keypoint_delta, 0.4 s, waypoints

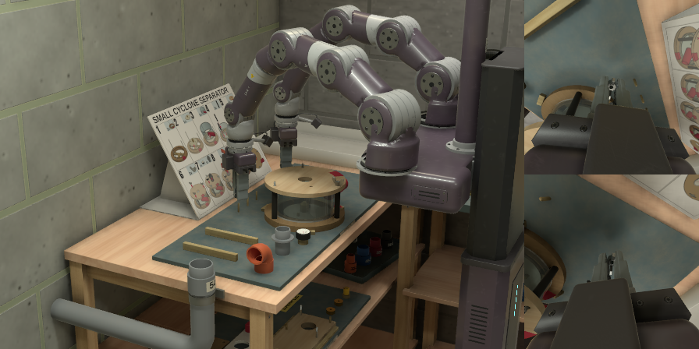R 69 793 2300, -1 100 1, -13 -1 99, 12. L -57 789 2057, 0 100 1, -43 0 90, 13. Base. Camera 876, 0 34 94, 100 0 0

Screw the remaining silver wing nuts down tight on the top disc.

R514453461512500515491500479 L543420488517500490483500509 B500500500
